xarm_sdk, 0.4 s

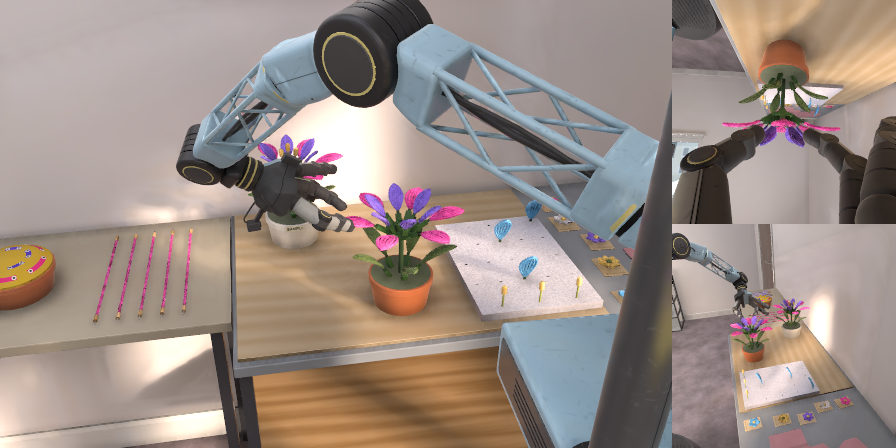R 669 385 231, 7 -85 -53, 100 8 1, 51, tips 0 -38 176, 30 123 159, 0 36 178, -30 125 157. Camera -433 467 864, 86 -6 -51, -9 -100 -3
arm.set_servo_cartesian([668.9, 385.3, 231.1, 179.4, 58.0, 94.0])
arm.set_gripper_position(285)
arm.move_thumb(0.0, -38.2, 175.8)
arm.move_index(30.3, 122.8, 158.7)
arm.move_middle(0.0, 36.1, 177.7)
arm.move_ring(-30.3, 124.7, 156.9)

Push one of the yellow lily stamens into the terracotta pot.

arm.set_servo_cartesian([668.8, 386.5, 235.5, 179.1, 56.7, 93.9])
arm.set_gripper_position(287)
arm.move_thumb(0.0, -37.3, 175.8)
arm.move_index(30.3, 126.2, 155.4)
arm.move_middle(0.0, 36.3, 177.7)
arm.move_ring(-30.3, 124.4, 157.1)
